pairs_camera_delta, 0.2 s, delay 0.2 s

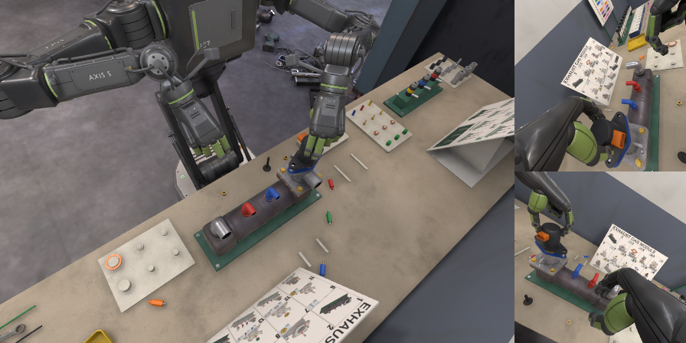R -99 -61 675, 8 43 90, 59 71 -39, 34, tips 15 22 124, 23 71 125, 6 71 125, -10 40 66, -21 39 59. L 137 -68 700, -6 52 85, 16 -83 53, 45, tips 16 -15 125, 24 -74 125, 6 -74 125, -10 -43 56, -22 -42 51. Base. Camera 821, 6 -53 -85

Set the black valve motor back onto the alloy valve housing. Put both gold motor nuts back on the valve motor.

R: position x=+0 y=+0 z=+0 grip=+1 thumb thumb_x=+0 thumb_y=+0 thumb_z=+0 index index_x=+0 index_y=+0 index_z=+0 middle middle_x=+0 middle_y=+0 middle_z=+0 ring ring_x=+0 ring_y=+0 ring_z=+0 little little_x=+0 little_y=+0 little_z=+0 | L: position x=-3 y=+0 z=-1 rotation rx=-0.1 ry=-0.4 rz=-0.4 grip=-15 thumb thumb_x=+0 thumb_y=-28 thumb_z=-6 index index_x=-2 index_y=+14 index_z=-3 middle middle_x=+0 middle_y=+13 middle_z=-4 ring ring_x=+0 ring_y=+0 ring_z=+0 little little_x=+0 little_y=+0 little_z=+0 | base forward=+0 left=+0 turn_left=+0.0
